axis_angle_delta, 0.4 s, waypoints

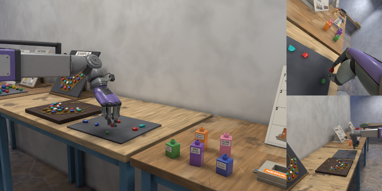R 635 -286 62, 0 0 -100, -28 -96 0, 4, tips 15 30 122, 16 63 122, 7 35 82, -9 31 74, -18 32 66. Base. Camera -114 -868 363, 84 51 -21, 52 -86 0

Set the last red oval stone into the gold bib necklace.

position: 2.5 8.0 1.1; rotation: 0.00 -0.01 1.00 26.3; gripper: 0.0; thumb: 0.0 0.4 -0.1; index: 0.0 -0.3 0.0; middle: 0.0 0.0 0.0; ring: 0.0 0.0 -0.1; little: 0.1 0.0 0.0
